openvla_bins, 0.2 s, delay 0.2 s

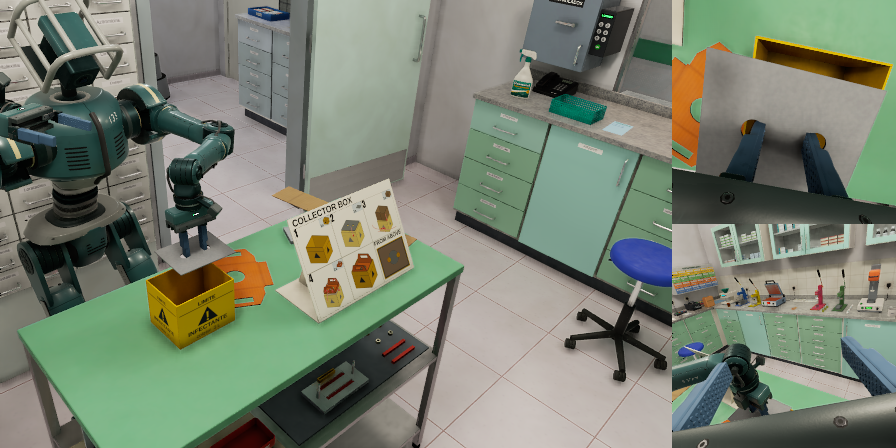R -556 -190 1167, 96 26 -10, -20 41 -89, 110. L -351 63 1399, -1 88 47, -72 32 -62, 37. Base. Camera 1001, 7 -85 -52

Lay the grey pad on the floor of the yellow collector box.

128 128 128 128 128 128 255 128 128 128 128 128 128 80 128 125 128
